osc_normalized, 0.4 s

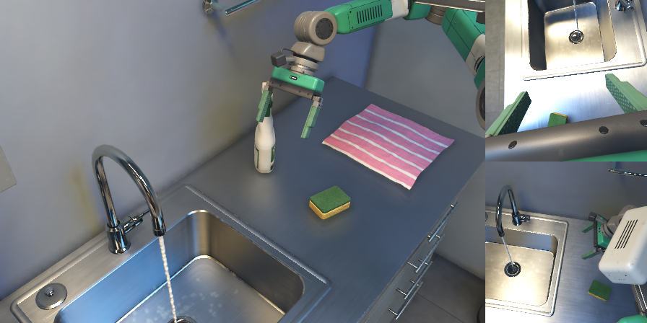R 442 46 288, 10 56 -82, 97 -25 -5, 110. Base. Camera 214 860 910, 28 -70 -66, -93 -37 0

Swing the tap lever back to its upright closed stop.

[0.035, 0.056, -0.031, -0.031, -0.147, 0.125, -0.27, 0.000, 0.000, 0.000]
